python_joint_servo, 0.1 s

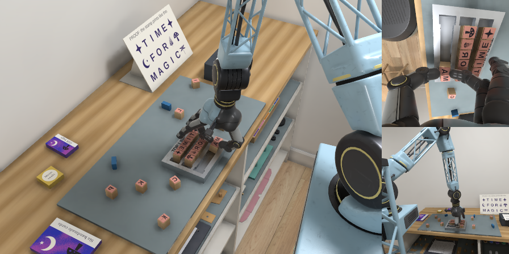R joints 43 44 4 129 19 0 -52, 461 -323 57, 12 -5 -99, 98 -14 13, 18, tips 0 -23 158, 30 105 171, 0 18 160, -30 106 170. Torso joints 662. Base. Camera 199 599 996, 26 -69 -67, -94 -35 0
arm.servo_j([0.755, 0.766, 0.061, 2.248, 0.333, 0.001, -0.902])
arm.gripper.move(0.018)
arm.move_thumb(0.000, -0.023, 0.158)
arm.move_index(0.030, 0.105, 0.171)
arm.move_middle(0.000, 0.018, 0.160)
arm.move_ring(-0.030, 0.106, 0.170)
torso.move(0.662)
base.move(0.000, 0.000, 0.000)

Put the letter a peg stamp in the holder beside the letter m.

arm.servo_j([0.652, 0.776, -0.035, 2.205, 0.348, 0.090, -0.879])
arm.gripper.move(0.004)
arm.move_thumb(0.000, -0.021, 0.157)
arm.move_middle(0.000, 0.015, 0.158)
